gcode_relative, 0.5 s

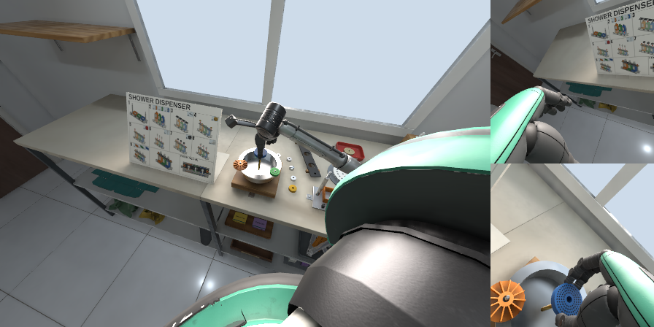R 432 -334 149, 1 0 -100, 77 -63 1, 38, tips 15 18 124, 24 72 125, 7 72 125, -10 42 56, -22 42 51. L 380 196 391, 0 0 -100, -100 0 0, 96, tips 15 12 123, 21 -106 124, 4 -106 125, -13 -107 122, -28 -104 102. Base. Head -32 45. Camera 82 -43 554, 58 -37 -72, -53 -85 2

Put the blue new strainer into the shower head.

T1 G91 G1 X-0.2 Y-0.5 Z-10.9 A0.2 B-0.1 C0.3 S23.7
